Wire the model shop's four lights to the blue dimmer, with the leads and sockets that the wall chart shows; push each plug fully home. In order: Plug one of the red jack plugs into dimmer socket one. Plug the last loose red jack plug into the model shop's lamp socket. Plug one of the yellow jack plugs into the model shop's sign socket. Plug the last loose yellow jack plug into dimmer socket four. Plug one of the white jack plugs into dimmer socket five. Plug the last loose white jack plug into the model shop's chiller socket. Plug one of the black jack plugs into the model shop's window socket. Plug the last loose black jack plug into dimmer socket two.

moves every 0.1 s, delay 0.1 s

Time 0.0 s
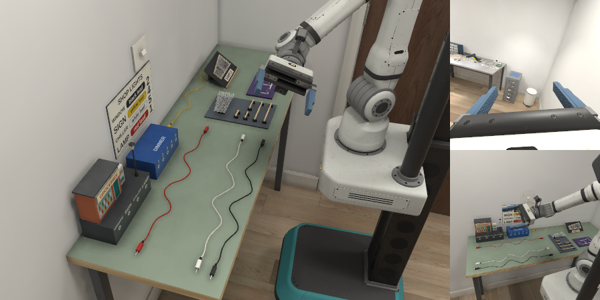C539 R533636456481508402406469516110e619582538

hold
R496503503501502501500
R491507507504506502500
R484513512507510503500
R478518517509513503500
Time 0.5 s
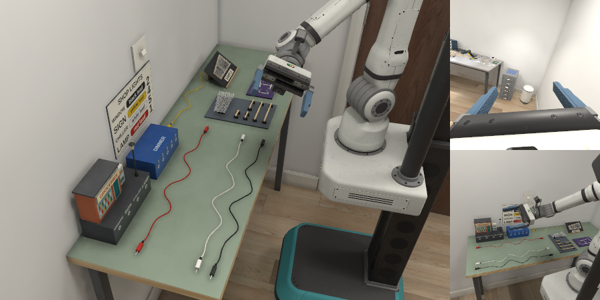C539 R530639458475511404408466520110e619582538

R474521520510514504500
R474521522512514504500
R475521524513515503500
R476521525513515503494
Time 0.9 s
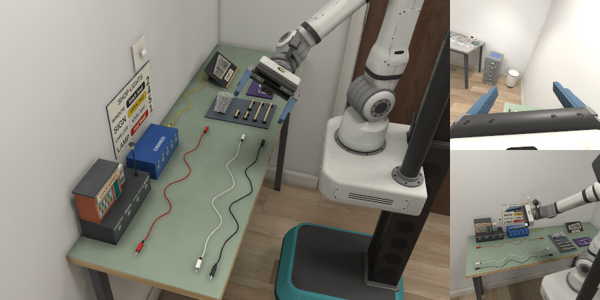C539 R520646466458522412414458530110e620582538

R476521526514514503500
R476521527515513502487
R477521529515512501500
R478520530515512501492
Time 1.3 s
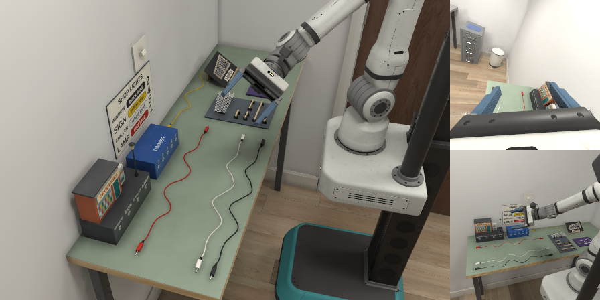C539 R509657478439538431424446537097e620582538

R478520530515512500500
R479520531516512499493
R481519532516511499500
R483518532516511498492
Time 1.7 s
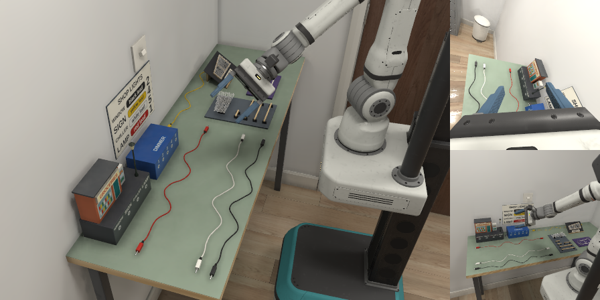C539 R499665492429552452431438536082e616582537

R484518532517510497500
R484518533517510496492
R486518534516510495500
R488517533516509495493
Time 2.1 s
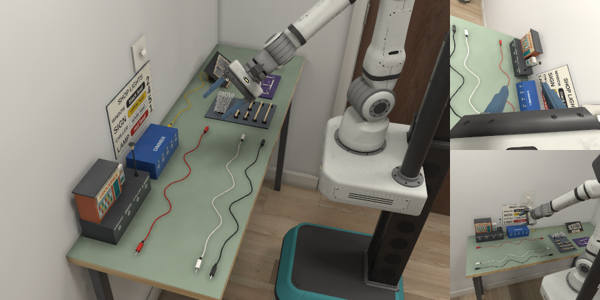C539 R492674506426564477432433530066e611582536

R489516532516508494500
R490516532516508493493
R491517532516508491500
R492517532516508491493
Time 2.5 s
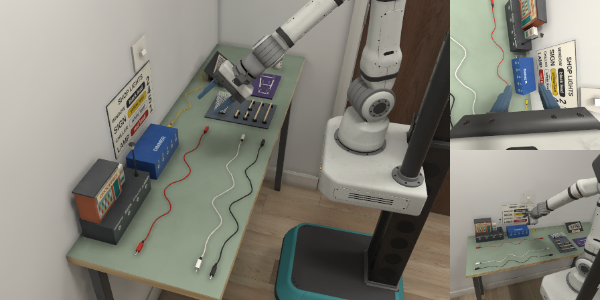C539 R488680518431572499430433523052e602582534

R493518531515507490500
R495518530514507489493
R496518530514507489500
R496518529514506488493
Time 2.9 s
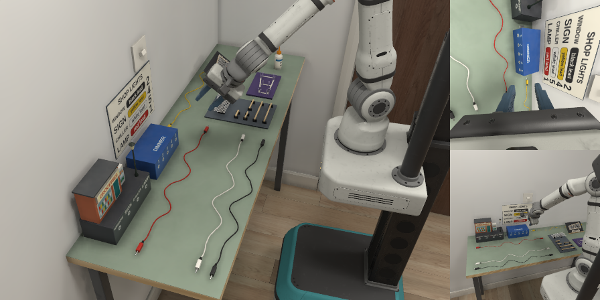C539 R485688532443579523422439517038e591584532

R497519527513506487500
R498521526512506487500
R498521526512506487500
R499522525512506486500
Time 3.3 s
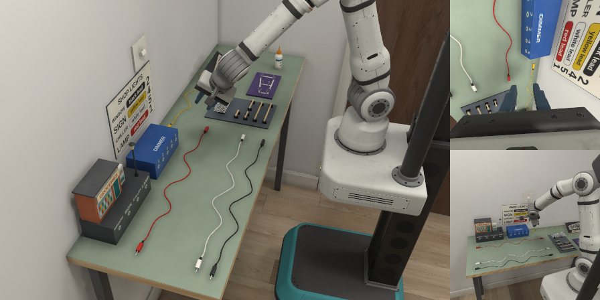C539 R484696544461582543413452513031e577588530

R499523524511506485500
R500524523510506485500
R500526522509506484500
R500527521509506484500
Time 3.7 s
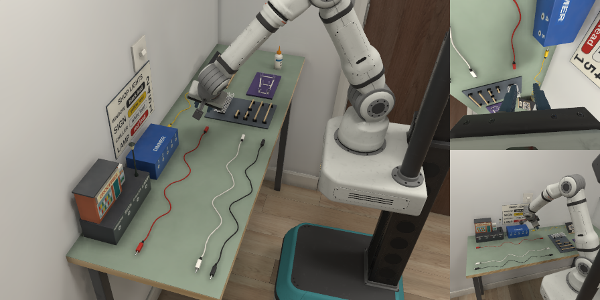C539 R484708556487579560405472515031e561596529

R500528520509506484500
R501529519508505485500
R501526516506505487500
R501521513504504489500
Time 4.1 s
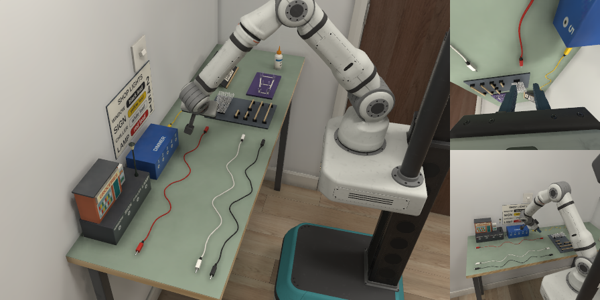C539 R484718563507572569403491520031e543608529

R501513507503502493500
hold
R500500500
hold
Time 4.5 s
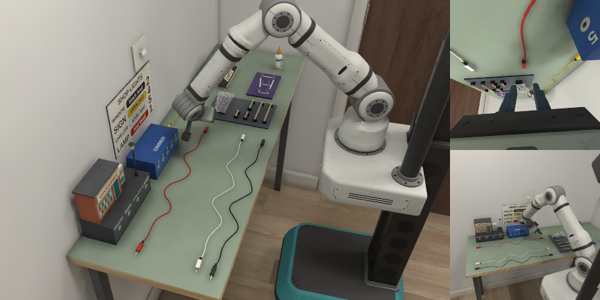C539 R484725567518567572403501524031e536616530

hold
R501502501
R502507504
R502512506
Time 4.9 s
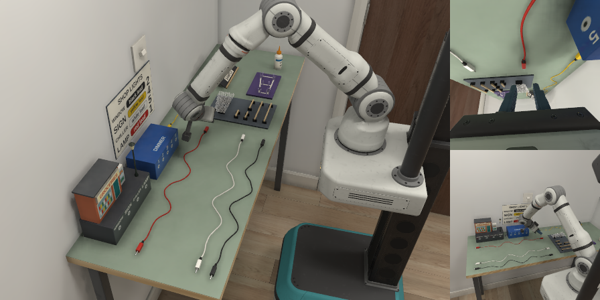C539 R484725567518568572403500524031e536616530

R501514507
R502514508
R503514508500499500500
R502515507
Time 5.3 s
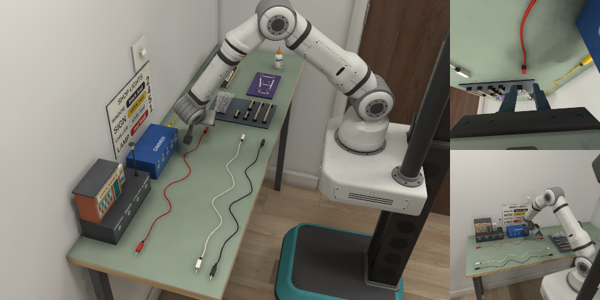C539 R485731570518568572403500524031e533619531

R502516506
R501515504
R501514502
R501512501
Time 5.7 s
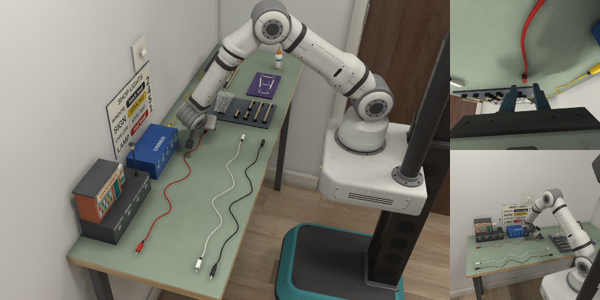C539 R485738573517568572403500523031e530622533

R500508500
R500505500
hold
hold
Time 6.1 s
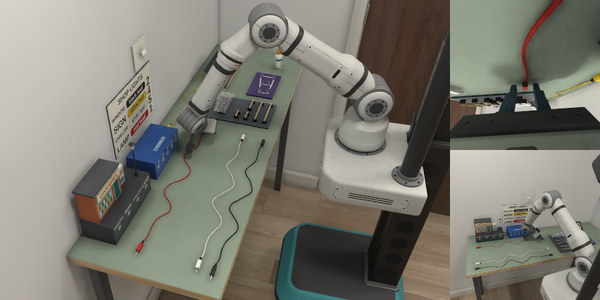C539 R485741573517568572403500523031e529625533

R500499500500500500469
hold
hold
hold
hold
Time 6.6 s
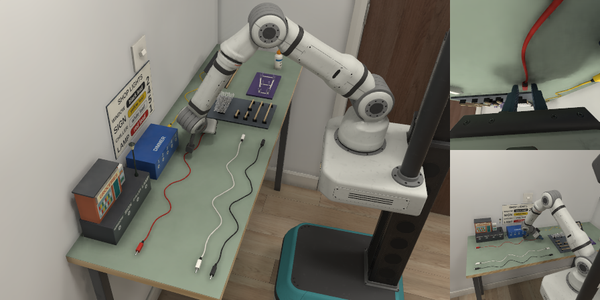C539 R485741573517568572403500523020e529625533

hold
hold
hold
R500492499500497500500
R499483497500493500500
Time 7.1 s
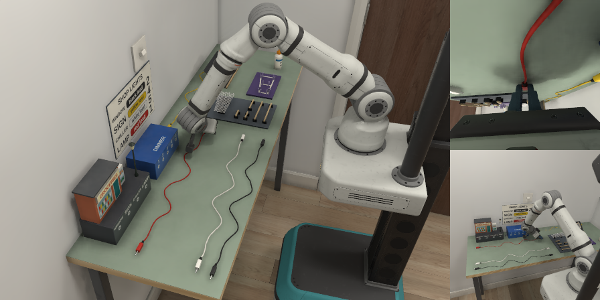C539 R485741573517568572403500523010e529625533

R498478490500487500500
R496478483500483500500
R494484475500482500500
R493491471500482500500
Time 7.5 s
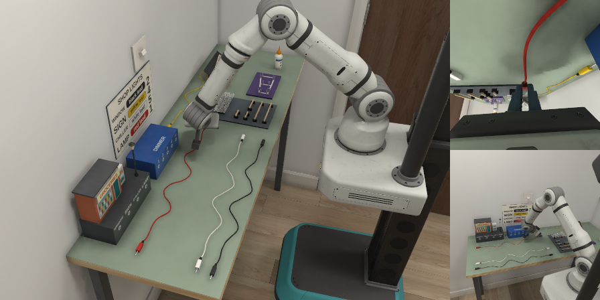C539 R484733569504568574400500505010e535617530

R492497469500482500500
R492500469500482500500
R492501469500481500500
R492501468499481500500
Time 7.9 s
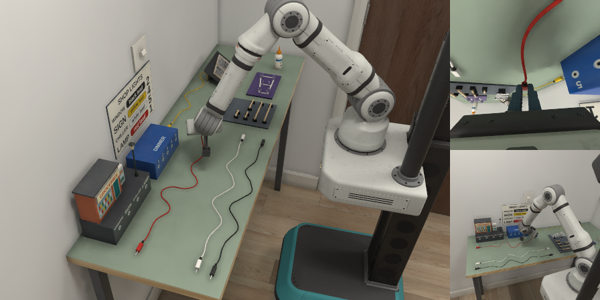C539 R481731557487568573402501482010e540613523

R492500468499481500500
R492500469500482500500
R492501469500482500500
R492501468500481500500
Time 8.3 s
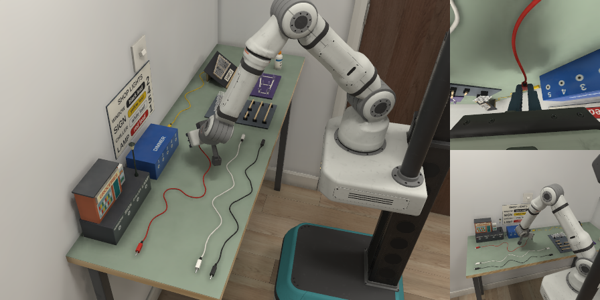C539 R478731544467568566411501455010e543611517

R493500468500481500500
R493500468500482501500
R492501468499482500500
R492501469499481500500
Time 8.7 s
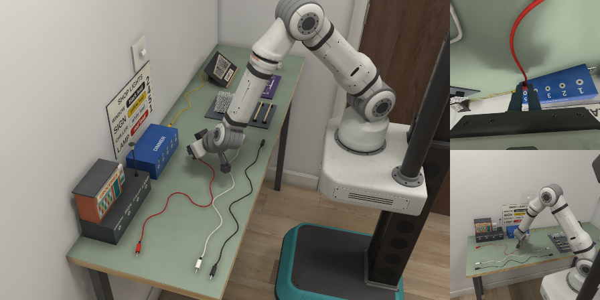C539 R474732528448567553429501430010e546610512

R492500469500481500500
R491500469500481500500
R486501473500482500500
R482502478500483500500
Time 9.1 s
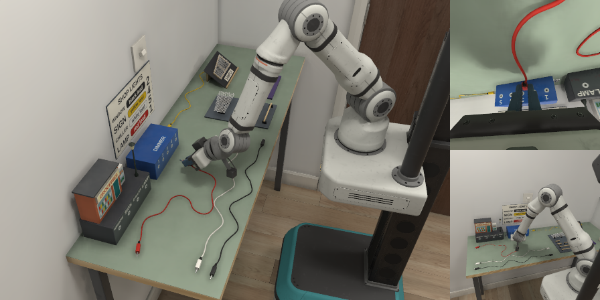C539 R471732516437568538448501414010e547609509

R481502488499486500500
R485502496499490500500
R492501501500494500500
hold
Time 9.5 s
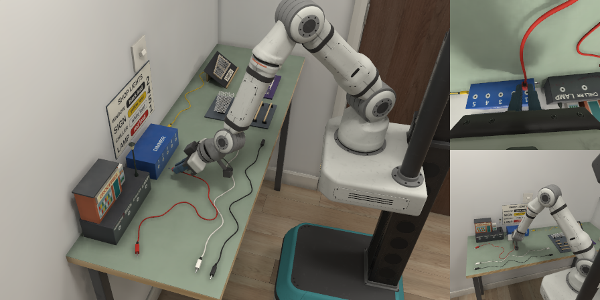C539 R463733508430568522470500404010e545610511

hold
hold
R492499503
R486498505500501500500
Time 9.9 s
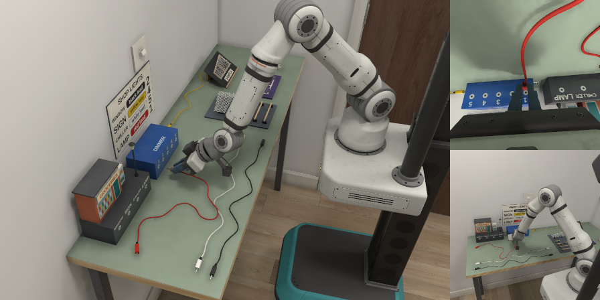C539 R463733508430568520473501404010e545611511

R486499504
R490499503
R492499502
R493500502
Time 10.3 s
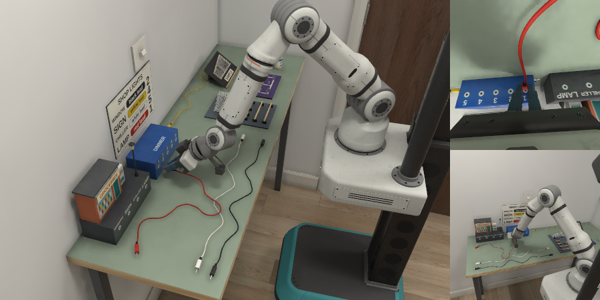C539 R457733510430568521472501404010e543612513

R492500503
R491500503
R489500504
R489499504
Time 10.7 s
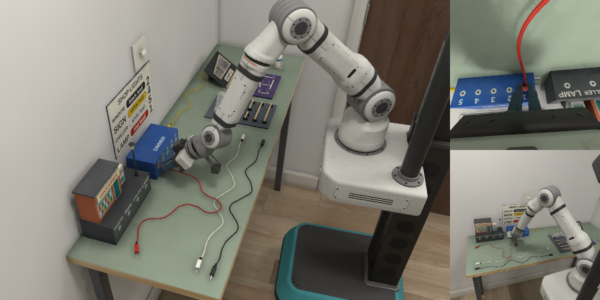C539 R455733511430568521472501404010e542613513

R490499503
R494499502
R498499501
R502499500
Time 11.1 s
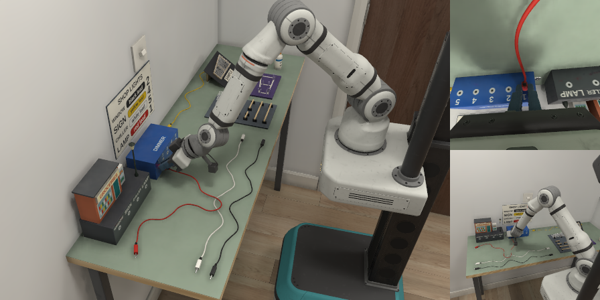C539 R453733511431569521472501404010e541614514

R502499499
hold
hold
hold
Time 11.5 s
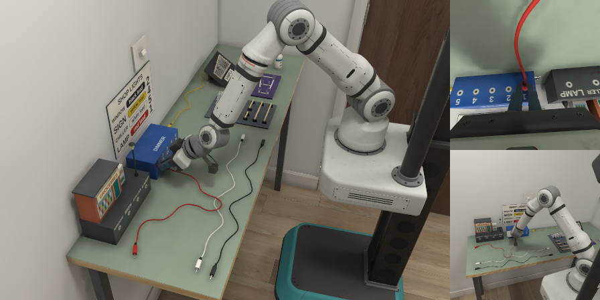C539 R453733511430568521472501404010e541614514

R502499499500500500514
R502499499500500500512
hold
hold
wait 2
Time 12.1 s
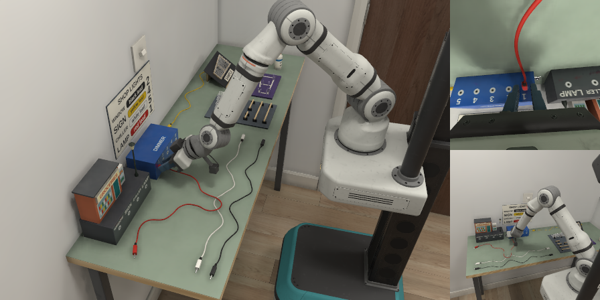C539 R453733511430568521472501404022e541613514

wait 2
R506493497500497500500
R511486493500493501500
R512481484500488501500
R508483474500484500500
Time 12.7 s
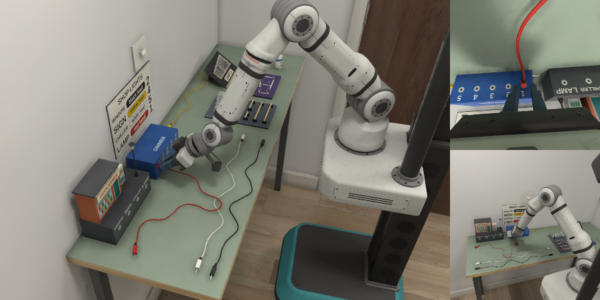C539 R456730510429568518476501403022e544611514

R502489467499482500500
R496494465499481501506
R492498464500481501500
R491500463500482500512
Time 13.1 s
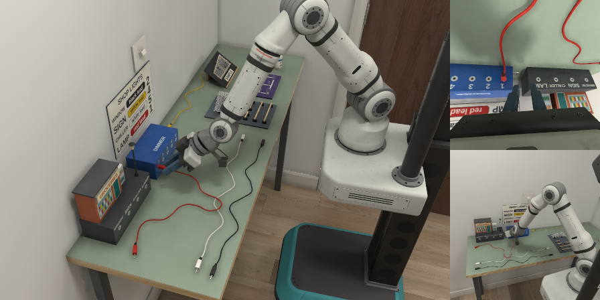C539 R457725497426567498502500400022e548607514

R490500463499482500500
R491500464499481501503
R491500464499481501500
R490500463499481501500
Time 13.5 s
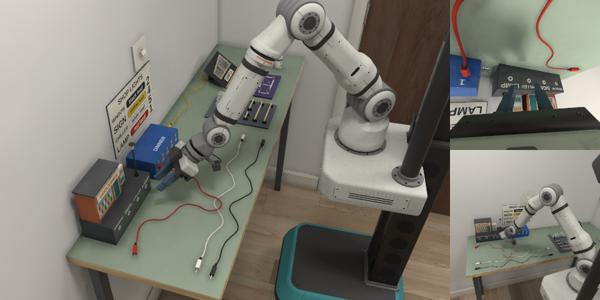C539 R453725483428567481525500403037e546610512

R490501463500481501500
R490501464500481501500
R490502464499481501500
R491503464499481501500
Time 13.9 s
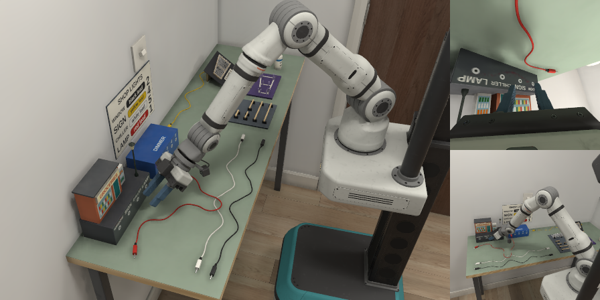C539 R449725467436566461551500414037e541615510

R491505464499481500500
R492508465499481500500
R493512467500482501500
R495515470500483501500
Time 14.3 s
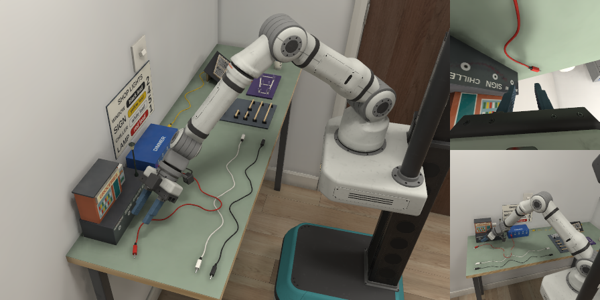C539 R445728449451565442575499434037e535623507

R497515477499486501500
R498512485499490500500
R499506493500494500500
hold
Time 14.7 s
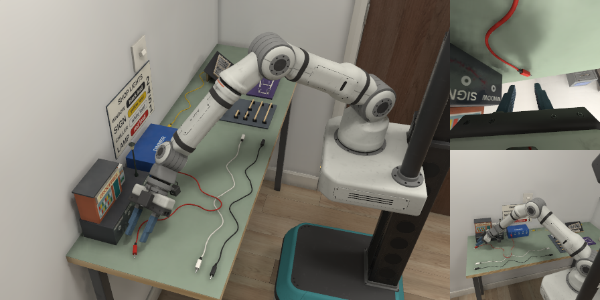C539 R443734439463564433587499451037e529633504

hold
hold
R500500500
R499503498500500500491
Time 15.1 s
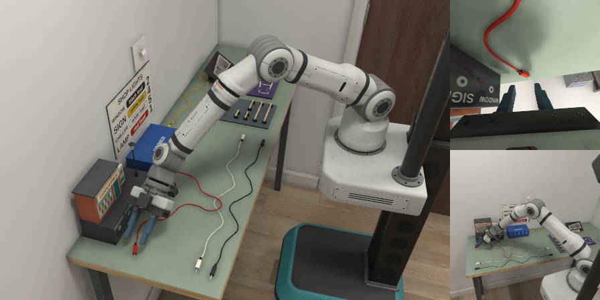C539 R443734439465565432588500453037e529634504

R498508496500499500500
R498512495
R498513496499499500500
R499512498
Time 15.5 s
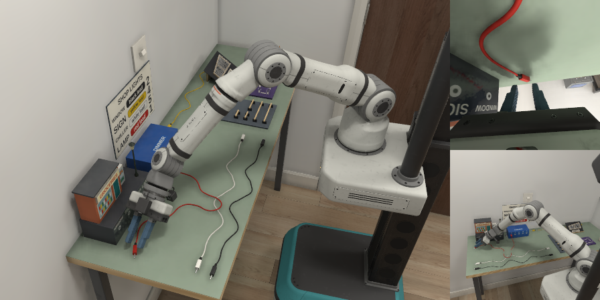C539 R442738437465564432589499454028e528637503

R500510500
R500505500
R500502500
hold
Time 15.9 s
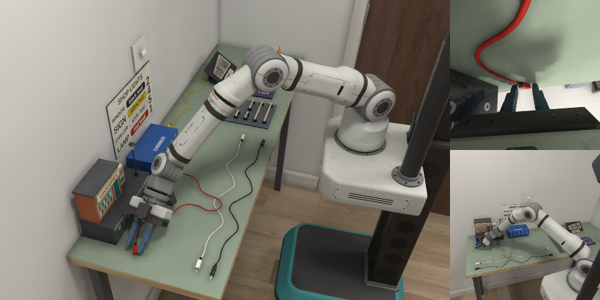C539 R442742437466564431589499455028e526640502

hold
R500500500500500500472
hold
hold
hold
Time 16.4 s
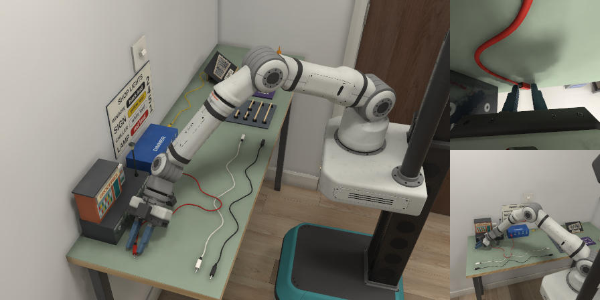C539 R442742437466564431589499455020e526641502

hold
hold
hold
hold
R501492501500503500500
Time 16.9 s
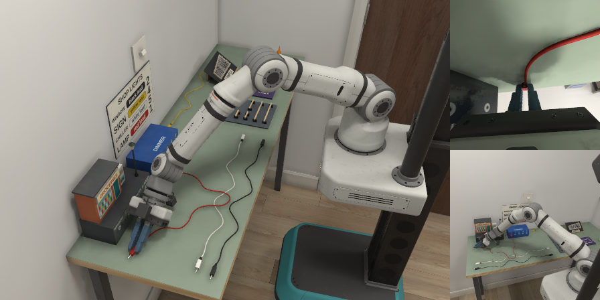C539 R442742437466564431589499455010e526641502

R501485502500507500500
R503479506500512500500
R504479512501517500500
R507483518501519500500
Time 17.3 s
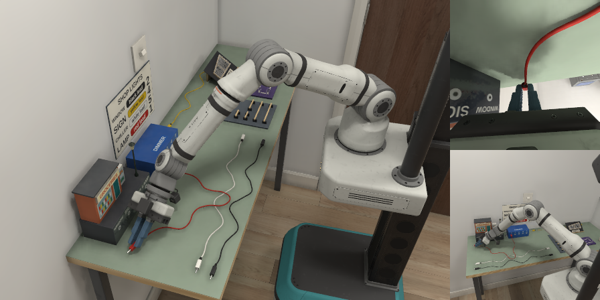C539 R443737438459564435584499446010e529635502

R510490522500519500500
R510496525500519500500
R510499526500519499500
R511500526500518499500
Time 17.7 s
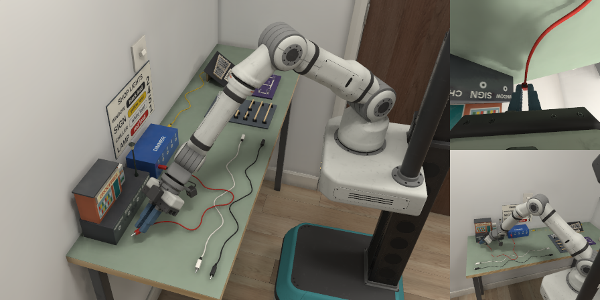C539 R446732447442564449566500424010e536624502

R510500526500519500500
R510501526501519500500
R510501526501519500500
R510501526500519500500
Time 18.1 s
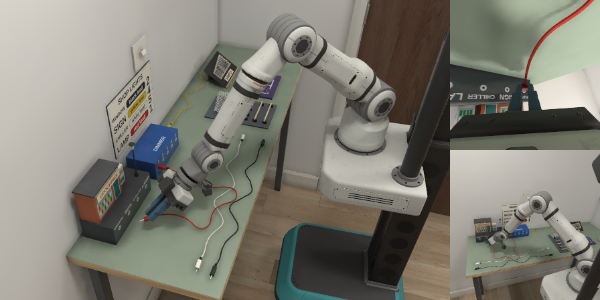C539 R450732457432564465545499411010e541619502

R510501526500519500500
R511501527501520500500
R511501527501520500500
R509501527500519500500
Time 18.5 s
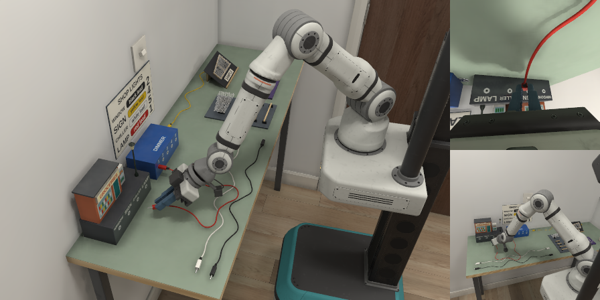C539 R455732470425565488515500401010e544616500

R507501527500519500500
R501501526500519500500
R495502523500518500500
R491503517500515500500
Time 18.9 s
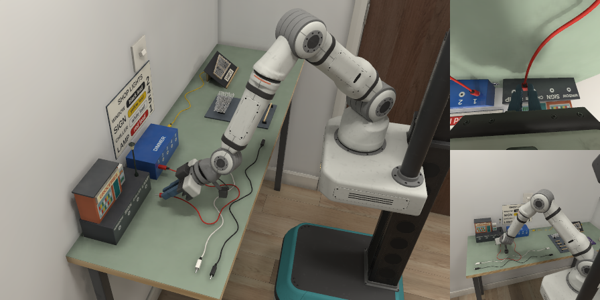C539 R458733481424565510487500401010e545615499

R490502510500510500500
R494501504500505500500
hold
hold
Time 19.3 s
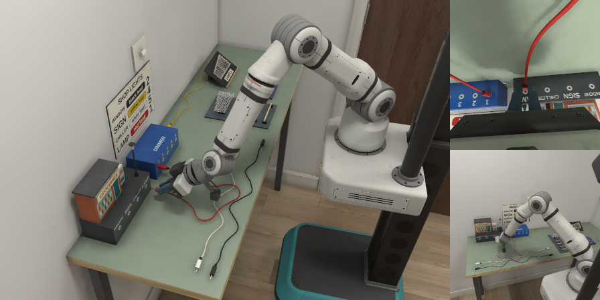C539 R454734486427565521472500404010e543618499

hold
hold
R496499502500500499500
R492498503
R491498503
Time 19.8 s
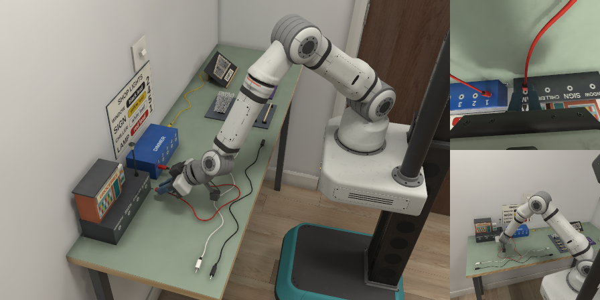C539 R454733486427565522472500404010e543618499

R492499502
R493500503
R492500503
R491500503
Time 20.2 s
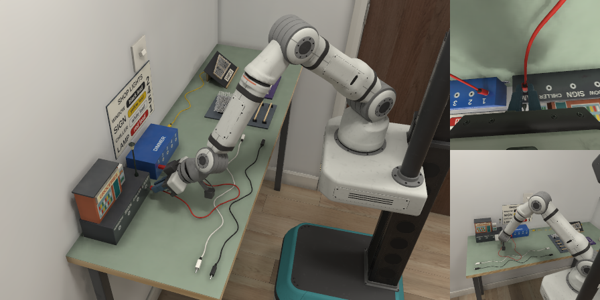C539 R450733488428565522472501404010e541619500

R490500503
R489500503
R488499503
R489499503
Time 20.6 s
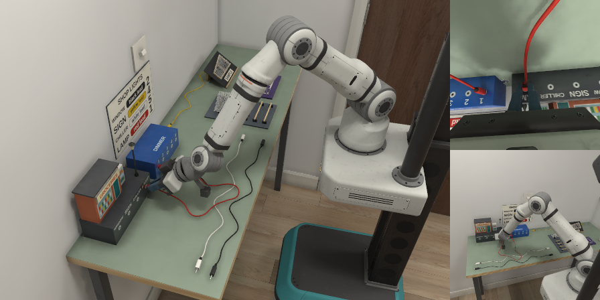C539 R447733489428566522472501404010e540620501

hold
hold
hold
R498500500
R501500499
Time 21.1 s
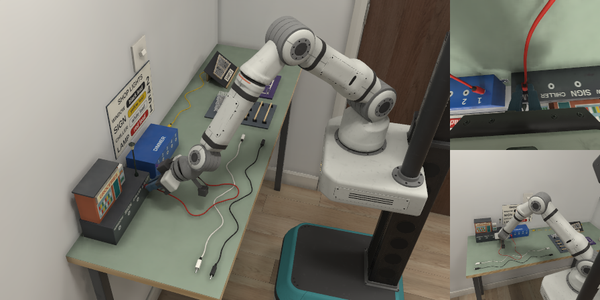C539 R446733489428566522472501404010e539621501

R502500499
hold
hold
R502499499500500500514
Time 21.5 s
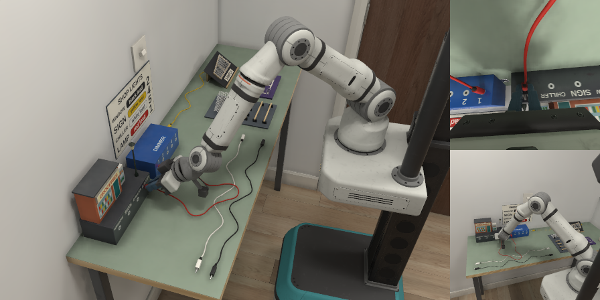C539 R446733489427565522471501404010e540621501

R502499499500500500512
hold
hold
hold
